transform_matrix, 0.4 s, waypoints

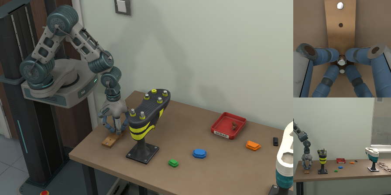R 398 -114 34, 0 1 -100, -62 79 0, 22, tips 0 -21 158, 21 0 157, 0 21 158, -21 0 157. Base. Camera 1162 -1353 1157, -37 74 -56, 91 41 -5
matrix: -0.787 -0.617 0.001 0.398 -0.617 0.787 0.005 -0.114 -0.004 0.004 -1.000 0.034; gripper: 0.022; thumb: 0.000 -0.021 0.158; index: 0.021 0.000 0.157; middle: 0.000 0.021 0.158; ring: -0.021 0.000 0.157
base: 0.000 0.000 0.000

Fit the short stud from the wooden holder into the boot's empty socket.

matrix: -0.787 -0.616 0.001 0.397 -0.616 0.787 0.005 -0.114 -0.004 0.003 -1.000 0.028; gripper: 0.023; ring: -0.021 0.000 0.158
